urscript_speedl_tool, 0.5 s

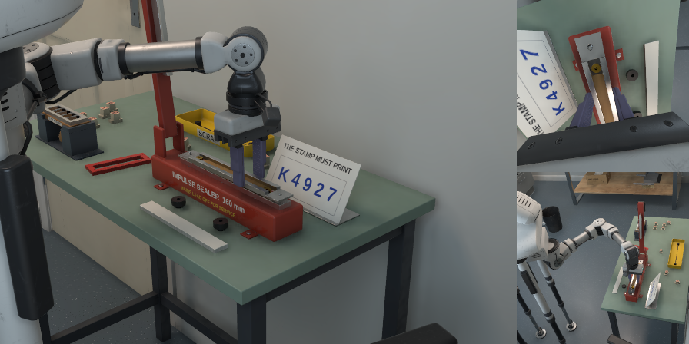R -19 528 1186, 1 100 0, -75 1 -66, 35. Base. Camera 609, 0 40 92, 100 1 0

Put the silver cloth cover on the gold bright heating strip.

speedl(in_tool([0.000, 0.000, 0.010, 0.00, -0.01, 0.00]), a=5)
rq_move(146)
set_base([0.000, 0.000, 0.000])
